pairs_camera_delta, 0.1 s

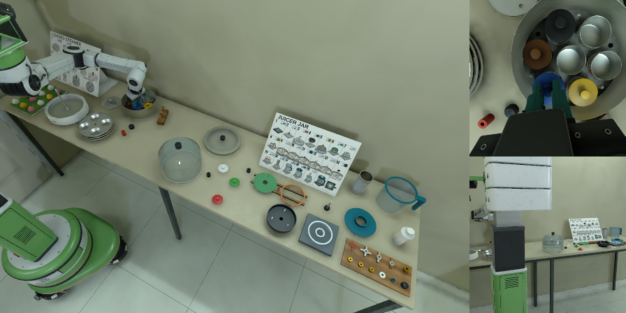R -586 -317 1566, -31 41 86, 61 -61 51, 16. Base. Camera 1977, 4 -61 -79

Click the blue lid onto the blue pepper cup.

position x=-1 y=+11 z=+15 rotation rx=-0.1 ry=+0.0 rz=+0.1 grip=-9 | base forward=+0 left=+0 turn_left=+0.0
